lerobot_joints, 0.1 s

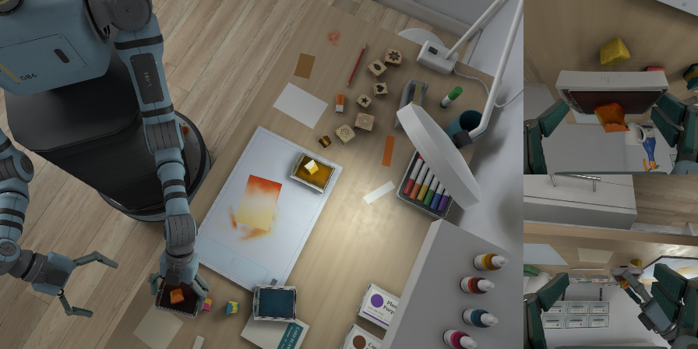R joints 31 -2 84 35 -81 -46, 551 -59 99, 47 61 -64, -79 61 0, 112. L joints 41 -4 62 15 -68 -29, 622 106 60, 56 -32 -77, 50 87 0, 111. Torso joints 281. Camera 664 313 1087, -27 8 -96, 29 96 0
{"right_j1.pos": 30.7, "right_j2.pos": -2.3, "right_j3.pos": 84.3, "right_j4.pos": 35.5, "right_j5.pos": -80.8, "right_j6.pos": -46.3, "right_grip.pos": 93, "left_j1.pos": 41.4, "left_j2.pos": -4.4, "left_j3.pos": 62.0, "left_j4.pos": 15.3, "left_j5.pos": -68.0, "left_j6.pos": -29.1, "left_grip.pos": 93, "t1.pos": 280.6}

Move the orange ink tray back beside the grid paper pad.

{"right_j1.pos": 30.7, "right_j2.pos": -2.3, "right_j3.pos": 84.4, "right_j4.pos": 35.4, "right_j5.pos": -80.8, "right_j6.pos": -46.3, "right_grip.pos": 93, "left_j1.pos": 39.6, "left_j2.pos": -1.7, "left_j3.pos": 65.6, "left_j4.pos": 15.7, "left_j5.pos": -69.0, "left_j6.pos": -26.4, "left_grip.pos": 84, "t1.pos": 280.6}
